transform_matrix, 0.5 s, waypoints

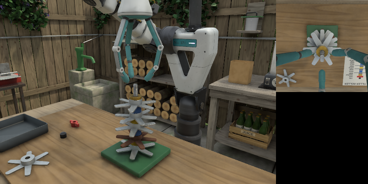R 500 124 254, 0 0 -100, 42 91 0, 50, tips 0 -32 200, 27 16 200, -27 16 200. Base. Camera 873 512 376, -67 -68 -29, -71 70 -1
matrix: -0.905 0.425 0.004 0.500 0.425 0.905 -0.003 0.124 -0.005 -0.001 -1.000 0.254; gripper: 0.050; thumb: 0.000 -0.032 0.200; index: 0.027 0.016 0.200; middle: -0.027 0.016 0.200
base: 0.000 0.000 0.000

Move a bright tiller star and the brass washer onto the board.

matrix: -0.905 0.425 0.003 0.501 0.425 0.905 -0.003 0.123 -0.004 -0.001 -1.000 0.188; middle: -0.028 0.016 0.199
